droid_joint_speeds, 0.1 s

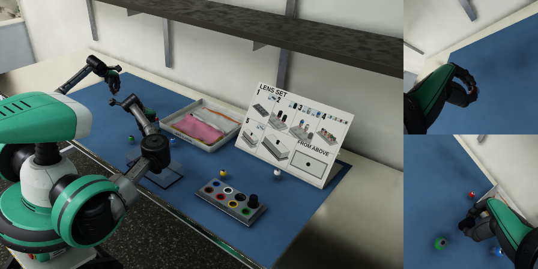R joints 103 -8 -88 62 -119 67 -126, 580 205 58, 4 2 -100, 93 37 5, 22, tips 15 29 124, 24 66 126, 6 65 125, -10 42 56, -22 42 51. L joints 89 56 -52 63 51 -77 28, 655 513 119, 4 3 -100, -88 -47 -5, 17, tips 14 -30 124, 23 -60 125, 6 -62 126, -10 -43 56, -22 -42 51. Torso joints 207. Base. Camera -241 -873 906, 62 55 -55, 66 -75 0

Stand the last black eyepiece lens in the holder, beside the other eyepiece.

[0.08, -0.03, 0.06, -0.07, 0.07, 0.05, -0.07, 0.92, 0.000, 0.000, 0.000, 0.000, 0.000, 0.000, 0.000, 0.000, 0.000, 0.000, 0.000, 0.000, 0.000, 0.000, 0.000, 0.00, 0.00, 0.00, 0.00, 0.00, 0.00, 0.00, 0.98, 0.000, 0.000, 0.000, 0.000, 0.000, 0.000, 0.000, 0.000, 0.000, 0.000, 0.000, 0.000, 0.000, 0.000, 0.000, 0.000, 0.000, 0.000, 0.00]
